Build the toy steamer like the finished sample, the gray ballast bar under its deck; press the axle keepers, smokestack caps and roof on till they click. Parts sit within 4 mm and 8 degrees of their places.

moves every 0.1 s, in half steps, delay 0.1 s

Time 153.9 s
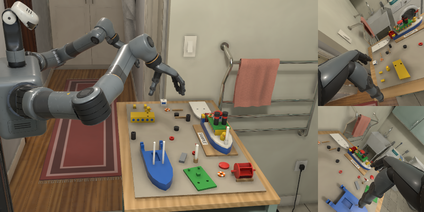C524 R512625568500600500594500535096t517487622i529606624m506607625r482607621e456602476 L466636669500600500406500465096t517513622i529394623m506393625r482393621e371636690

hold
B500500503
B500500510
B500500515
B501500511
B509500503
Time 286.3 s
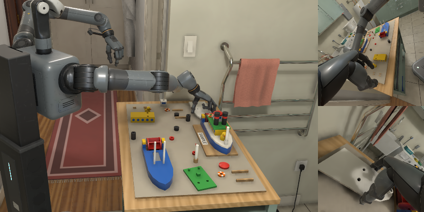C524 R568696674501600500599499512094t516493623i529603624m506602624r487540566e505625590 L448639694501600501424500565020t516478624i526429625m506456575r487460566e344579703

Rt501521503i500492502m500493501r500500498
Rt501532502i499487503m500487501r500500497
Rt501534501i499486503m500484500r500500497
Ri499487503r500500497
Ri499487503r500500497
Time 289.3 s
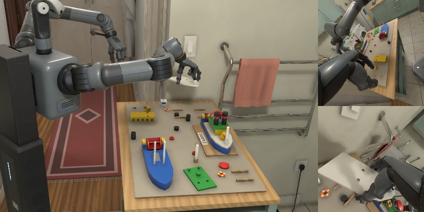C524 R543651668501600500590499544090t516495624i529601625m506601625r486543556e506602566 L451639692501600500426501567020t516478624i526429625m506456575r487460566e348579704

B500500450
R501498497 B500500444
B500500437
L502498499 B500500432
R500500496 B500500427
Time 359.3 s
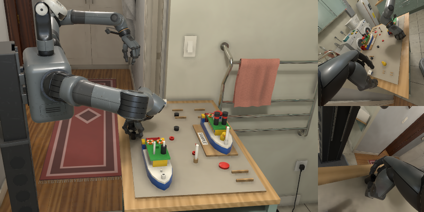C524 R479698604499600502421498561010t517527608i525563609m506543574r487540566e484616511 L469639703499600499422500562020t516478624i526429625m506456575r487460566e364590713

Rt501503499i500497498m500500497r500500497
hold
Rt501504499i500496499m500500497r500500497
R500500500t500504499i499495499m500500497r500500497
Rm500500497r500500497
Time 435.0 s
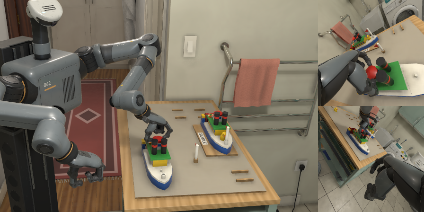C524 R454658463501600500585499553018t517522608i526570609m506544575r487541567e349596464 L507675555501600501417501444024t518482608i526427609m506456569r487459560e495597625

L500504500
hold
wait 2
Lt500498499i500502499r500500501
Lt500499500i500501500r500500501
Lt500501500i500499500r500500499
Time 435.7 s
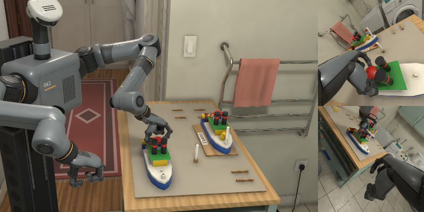C524 R454658463501600500585499553018t517522608i526570609m506544575r487541567e349596464 L507676555501600501417501444024t517482608i526426609m506456569r487459561e495598625

Lt500502500i500499500r500500499
Lt500503500i500498500
Lt500503500i500498500
Lt500503501i500496501r500500501
Lm500500503r500501503
Lt500501501m500500505r500501505
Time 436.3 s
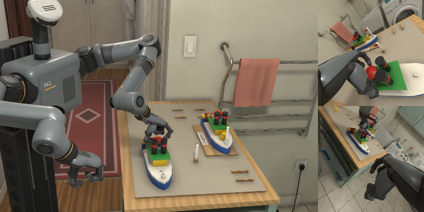C524 R454658463501600500585499553018t517522608i526570609m506544575r487541567e349596464 L507676555501600501417501444031t517486608i527422610m506456569r487459561e495598625

Lr500501505
Lm500500503
hold
Lm500500501r500500501
hold
L498498501
L498480501499500503500
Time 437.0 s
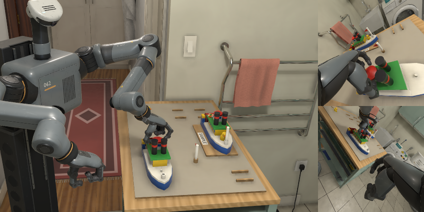C524 R454658463501600500585499553018t517522608i526570609m506544575r487541567e349596464 L507676555501600501417501444032t517487609i527421610m506456574r487460567e495598625

L504462503
L514464511499500503500
L527476518
L533492522
L530504521
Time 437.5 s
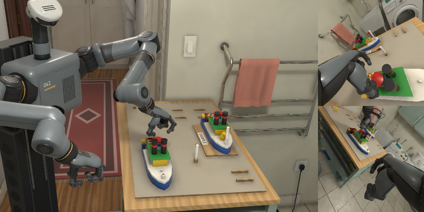C524 R454658463501600500585499553018t517522608i526570609m506544575r487541567e349596464 L511668557499600500417499444032t517487609i527421610m506456574r487460567e494595630

L518506513
hold
hold
hold
hold
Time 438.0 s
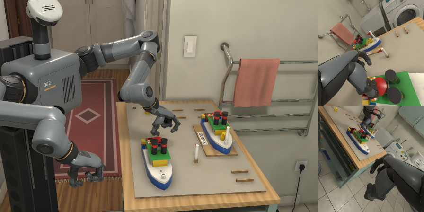C524 R454658463501600500585499553018t517522608i526570609m506544575r487541567e349596464 L514669560499600500417499444032t517487609i527421610m506456574r487460567e494596633

hold
L503502501
L503506501e499496494
L502514499
L500518500
L500522500
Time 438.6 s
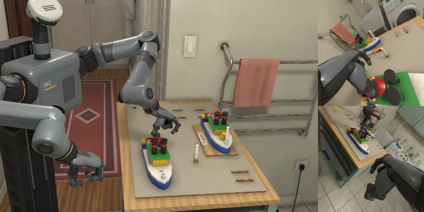C524 R454658463501600500585499553018t517522608i526570609m506544575r487541567e349596464 L514671559499600500417500444032t517486608i527421610m506456574r487460567e494595632

L501530502
L501534502
L502538504504498500500t501502502
hold
Lt502504503
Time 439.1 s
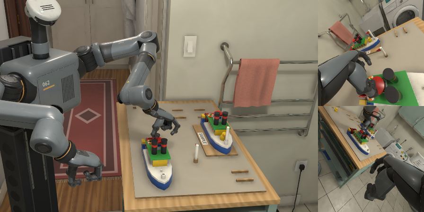C524 R453658464502600500585499553018t517522608i526570609m506544575r487541567e349596464 L514672559500600498417499444029t516484607i527421610m506456574r487460567e494596632

L504526504
L504510504t502505504
L504494503t502505504
L501480502t502504503
L500480500
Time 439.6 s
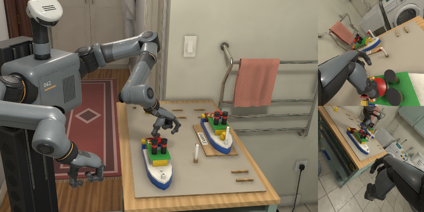C524 R454659463501600500585499553018t517522608i526570609m506544575r487541567e349596464 L514671560499600500417499444033t518488611i527421610m506456574r487460567e494596633

Lt499499499
Lt499497498
L500500500
Lt499499499
Rt500498503i500504505m500500504
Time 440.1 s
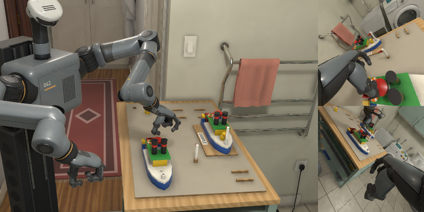C524 R454658463501600500585499553018t517522608i526570609m506544575r487541567e349596464 L514668560500600501417500444032t518487609i527421610m506456574r487460567e494595633

Rt500489511i501515513m500505522
Rt500476515i502528514m500529543
Rt500471510i503529507m500552542
Rt500477502m500554524
Rm500533505
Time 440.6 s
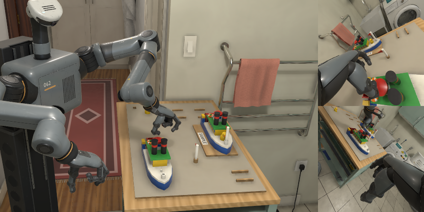C524 R454658463501600500585499553081t517495624i529602624m506582623r487541567e349596464 L514668560500600501417500444032t517487609i527421610m506456574r487460567e494595633

Ri500502500m500516500
hold
R501500502t500508502i499494502m500497500
R508496516t500514502i499488502m500489500 L500496500
R516490537t500517501i499489500m500489499 L502492504500502500500
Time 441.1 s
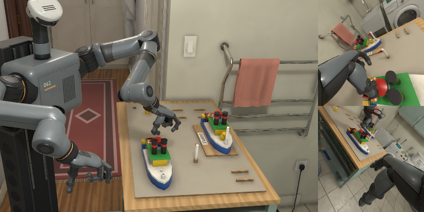C524 R454658464501600500585499553094t517492623i529601625m506603625r487541567e349596464 L514668560500600501417500444032t517487609i527421610m506456574r487460567e494595633

R525486555500498500500t500512500i499493499m500488500 L520482522500510500500
R530482570t500510500m500488500 L540474545500518500500e484484562
R533480575500498500500t500512500i500494499m500488500 L555468562498524501500e474484582
R531482572t500507500i499490500m500488500 L562462572498528501500e466490593
R527486558500498500500i499490500m500493500 L565460573500530500500e460496591
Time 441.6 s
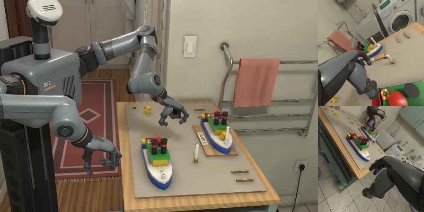C524 R462654480501600500584499554056t517513624i527587625m506583624r487541567e354597462 L524662570500600500410500457032t517487609i527421610m506456574r487460567e491592645

R520490544t500502500i499490500m500495500 L566460570500530500500e456496582
R510494524t500502500i500495500m500496500 L566460570500530500500
Rt500503500i500496500m500497500 L566458570500530500500
Rt500500499m500499500 L565458573500530500500
Rt500505499i500496499m500498499r500500499 L565458573499530498500
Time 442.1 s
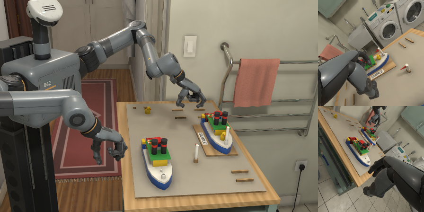C524 R466652488501600500583500555043t517517624i526576625m506575625r487541567e359597461 L543650589499600500401499485032t517487609i527421610m506456574r487460567e479592667

Rt500501500i500499500m500499500r500499500 L564462571499530498500
Rt500501501m500500501 L562464567500530500500
L554468558502524499500
Ri500501500m500501500 L542474544502518499500
L522484522500512500500
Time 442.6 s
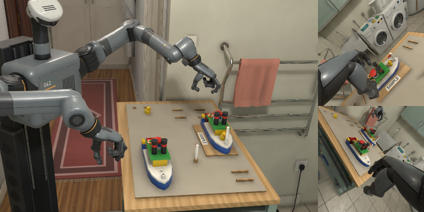C524 R466652488501600500583500555040t517518624i526575625m506575625r487540567e358597461 L560640607500600501401500511032t517487609i527421610m506456574r487460567e471593676

hold
L500500500
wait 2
L500500500
B500500503
B500500512
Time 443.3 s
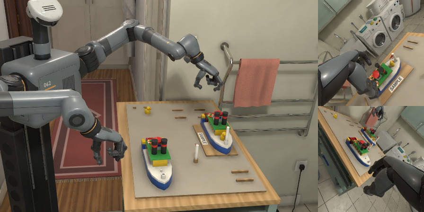C524 R466652488501600500583500555041t517518624i526575625m506575625r487540567e358597461 L562639609500600500401500514032t517487609i527421610m506456574r487460567e471593676

B500500527
R502500504 L500500504 B500500543
B500500555
R503498505 L499502507 B500500563
B500500568
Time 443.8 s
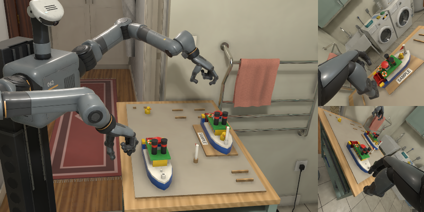C524 R477652499501600500576499564041t517518624i526575625m506575625r487540567e374597459 L558639630500600501400500503032t517487609i527421610m506456574r487460567e460593686

L498498501 B500500572
L498498501500498500500 B500500571
R500500500 B500500568
L500500500 B500500561
B500500552
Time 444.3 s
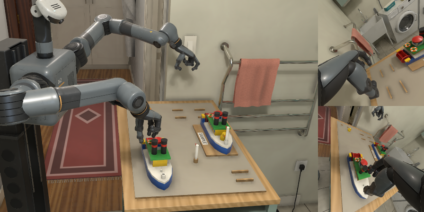C524 R497652528501600500557500582041t517518624i526575625m506575625r487540567e408597463 L540639676500600500403500476032t517487609i527421610m506456574r487460567e431593704

B500500540
R498500496 L500498496 B500500526
R497500495 L502498495 B500500511
L504498494502502499500
hold
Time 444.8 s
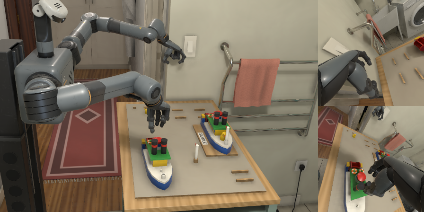C524 R504652545501600500545500589041t517518624i526575625m506575625r487540567e425597468 L527639697500600500407500463032t517487609i527421610m506456574r487460567e415593710

L499500498500500500500
R500500500
hold
hold
hold
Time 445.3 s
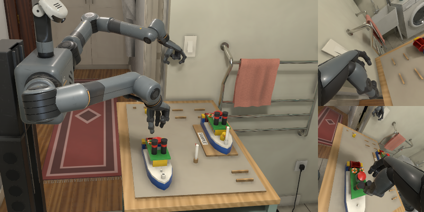C524 R504652544501600500545500589041t517518624i526575625m506575625r487540567e424597467 L527639696500600500407500464032t517487609i527421610m506456574r487460567e416593710

R498506528
R494514561500498500500
R491520585
R491524598500498500500
R490526606500496500500
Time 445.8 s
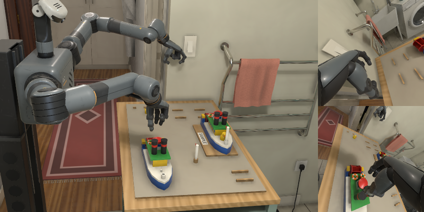C524 R503655555500600500545500589041t517518624i526575625m506575625r487540567e431599469 L527639696500600501407500463032t517487609i527421610m506456574r487460567e416593710

R490526606e571514540
R489526604502498499500
R489524604502498499500
R490524606501496497500
R490524606
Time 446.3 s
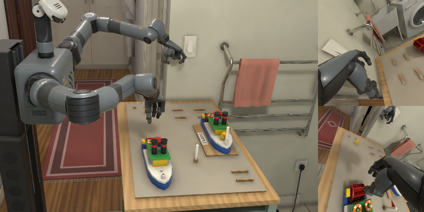C524 R500662584500600500542500591041t517518624i526575625m506575625r487540567e452605482 L527639696500600501407500463032t517487609i527421610m506456574r487460567e415593710

R490526606502498499500
R491526603502498499500e555524584
R491526603500498500500e549516590
R490526606502498499500
R492524605502498499500
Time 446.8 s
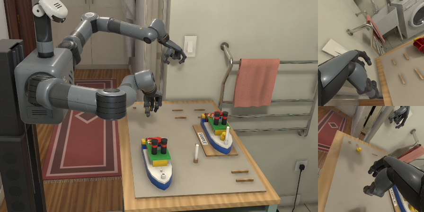C524 R498669614500600500540500592041t517518624i526575625m506575625r487540567e469612503 L527639696500600501407500463032t517487609i527421610m506456574r487460567e416593710

R491524603502496499500
R491526603
R492526605501498497500e510518602
R493524604e502516604
R493524604502498499500e494518606
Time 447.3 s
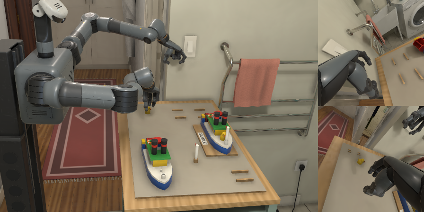C524 R496677643500600500537500593041t517518624i526575625m506575625r487540567e476618531 L527639696500600501407500463032t517487609i527421610m506456574r487460567e416593710

R493526602502496499500e485520601
R493524597e477518598
R495524576e477516583
R497522553
R500512527
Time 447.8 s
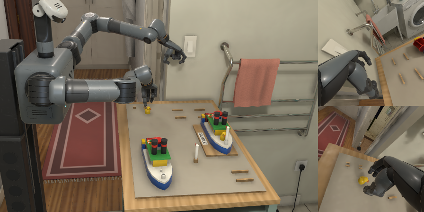C524 R493684670500600500535500594041t517518624i526575625m506575625r487540567e471623558 L527639697500600500407500463032t517487609i527421610m506456574r487460567e415593710

hold
hold
hold
R502500499500498500500
hold
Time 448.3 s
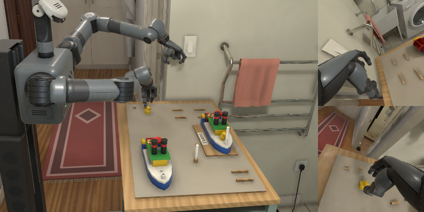C524 R493685673500600501536499593041t517518624i526575625m506575625r487540567e470624561 L527639696500600500407500463032t517487609i527421610m506456574r487460567e416593710

R500508500
R502524499499498498500
R502536499
R502542499
R499542498
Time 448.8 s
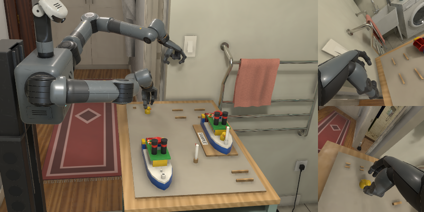C524 R494690673501600500534499594041t517518624i526575625m506575625r487540567e469626562 L527639696500600500407500463032t517487609i527421610m506456574r487460567e416593710

R499534498
R500522500
R500510500
hold
hold
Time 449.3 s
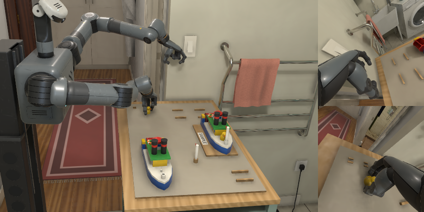C524 R494698673501600500534500594041t517518624i526575625m506575625r487540567e468631563 L527639696500600500407500463032t517487609i527421610m506456574r487460567e415593710

Rt500506500i499494500m500495500
hold
Rt500506500i499494500m500495500
Rt500506500i499494500m500495500
Rt500505500i499494500m500495500
Rt500500499i500498500m500495500
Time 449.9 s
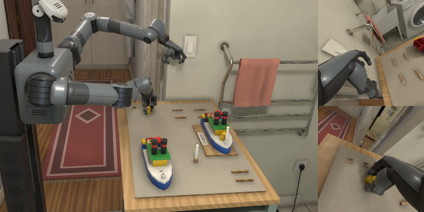C524 R494698673501600500534499594027t517525624i525568625m506569625r487540567e468631563 L527639697500600500407500463032t517487609i527421610m506456574r487460567e415593710

Rt500503499i500497499m500499500
Rt501508498i500496499m500499499r500501499
Rt501513497i500494498m500497498r500500497
Rt501514497i499494498m500496498
Rt501512497i499493498r500500497
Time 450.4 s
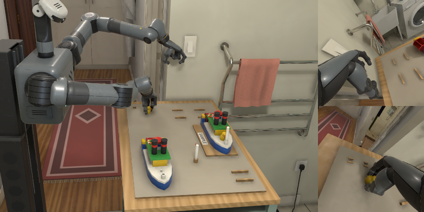C524 R494698673501600500534499594023t516527624i525566625m506567624r487540565e468631563 L527639697500600500407500463032t517487609i527421610m506456574r487460567e415593710

Rm500495499r500500497
Rt502511498r500500497
hold
Rm500495498r500500497
R499492498
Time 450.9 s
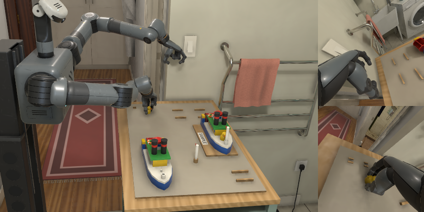C524 R494698673501600500534499594023t516527624i525566625m506567625r487540561e468631563 L527639697500600500407500463032t517487609i527421610m506456574r487460567e415593710

R499480498
R503472479500504500500t502512497r500501498
R509468442500512500500e528478439
R513468413500518500500e532474412
R513468400500520500500r500502499e527476402
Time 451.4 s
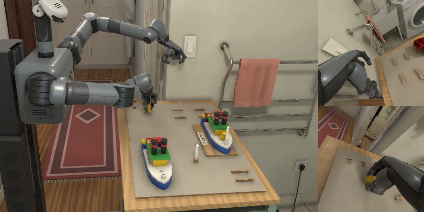C524 R494692667501600500538499593023t516527624i525566625m506566624r487541557e471628556 L527639697500600500407500463032t517487609i527421610m506456574r487460567e415593710

R512466398501522502500
R511466401501522502500
R512468403498520501500
R514466402498520501500
R513466400498522501500e490476411
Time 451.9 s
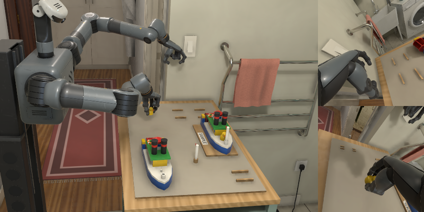C524 R498683640502600501556498583023t516527624i525566625m506566624r486543556e475623529 L527639696500600500407500463032t517487609i527421610m506456574r487460567e416593710

R513468400498522501500e485470416
R514466402498522501500
R512466403498520501500
R513466400498520501500
R513466400501522502500
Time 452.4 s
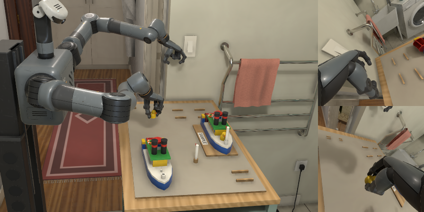C524 R501674612502600500571498570023t516527624i525566625m506566624r486543556e469617505 L527639697500600500407500463032t517487609i527421610m506456574r487460567e415593710

R513468400500522500500e453468427
R513468400498522501500
R514466402498520501500
R514466402498520501500
R514466402498522501500
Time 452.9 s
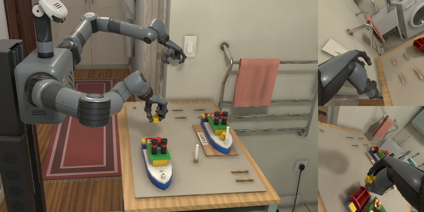C524 R504664585502600500584498554023t516527624i525566625m506566624r486543556e455609484 L527639696500600500407500463032t517487609i527421610m506456574r487460567e416593710

R513468400500522500500
R514466402500520500500
R514466402498520501500t503512497e429468464
R514466402498522501500e428464471
R514466402500522500500
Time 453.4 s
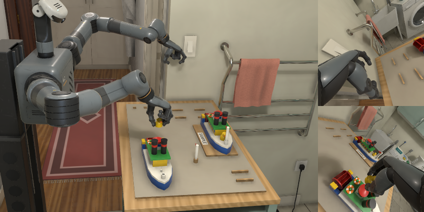C524 R507655557502600500593498536023t517527624i525566625m506566624r486543556e435601471 L527639696500600500407500463032t517487609i527421610m506456574r487460567e416593710

R511486405500522500500
R511516410498520501500
R511550423498518501500
R507580447500516500500
R503596470500510500500
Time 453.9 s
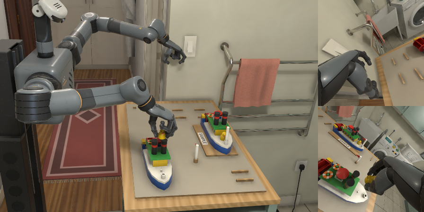C524 R510654534502600500598498519023t517527624i525566625m506566624r486543556e419598466 L527639696500600500407500463032t517487609i527421610m506456574r487460567e416593710

R501600484
R501592493
R498574496
R497548499
R498520501
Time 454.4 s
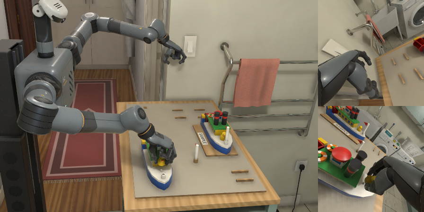C524 R511681527502600500599499513023t517527624i525566625m506566624r486543556e422605465 L527639696500600500407500463032t517487609i527421610m506456574r487460567e415593710

hold
hold
hold
hold
R501500497
R501498497t501511497
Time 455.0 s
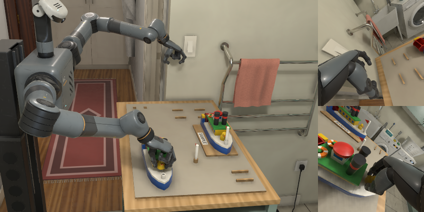C524 R510683527502600500599498513023t517527624i525566625m506566624r486543556e422607465 L527639696500600500407500463032t517487609i527421610m506456574r487460567e415593710

hold
hold
hold
R501502502500502500500
R501506502500504500500
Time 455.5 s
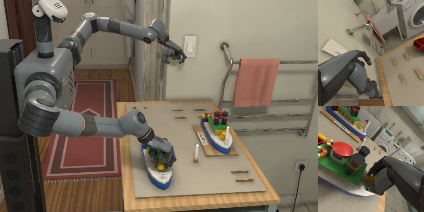C524 R510683527502600500599498513023t517527624i525566625m506566624r486543556e422606465 L527639696500600500407500463032t517487609i527421610m506456574r487460567e415593710

R503508501500504500500
R503508501500504500500
R501508502
R499510503
R500510500
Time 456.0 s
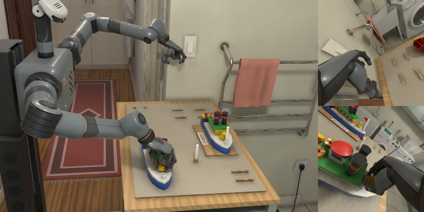C524 R511685527502600500600498510023t517527624i525566625m506566624r486543556e424608465 L527639696500600500407500463032t517487609i527421610m506456574r487460567e416593710

R500508500
R500508500
R500510500
R499508498
hold
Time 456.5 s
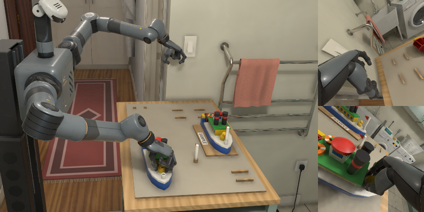C524 R511688528502600500600498510023t517527624i525566625m506566624r486543556e425609465 L527639696500600500407500463032t517487609i527421610m506456574r487460567e415593710

R500500500
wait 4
R498500501
hold
hold
hold
Rt500506499i500497499m500498499
Rt500501500i500499500m500499500
Rt500499500i500501500m500501500
Rt500498500i500502500m500502500
Rt500498500i500502500m500502500
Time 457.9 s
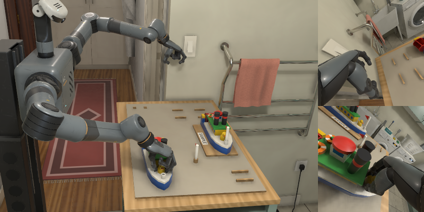C524 R511688528502600500600498510026t516525624i525567625m506567624r486543556e425609465 L527639696500600500407500463032t517487609i527421610m506456574r487460567e415593710

Rt500497500i500503500m500503500
Rt500495500i500505500m500504500r500499504
Rr500499505
Rt501496500i500502500r500499505
Rr500499505
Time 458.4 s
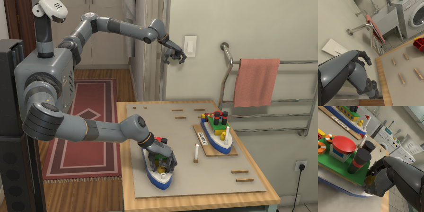C524 R511688528502600500600498510035t516521624i526573625m506572624r487542560e425609465 L527639696500600500407500463032t517487609i527421610m506456574r487460567e415593710

Rr500499505
Rr500499504
hold
hold
R501492502t500500499
R501478502t500501500
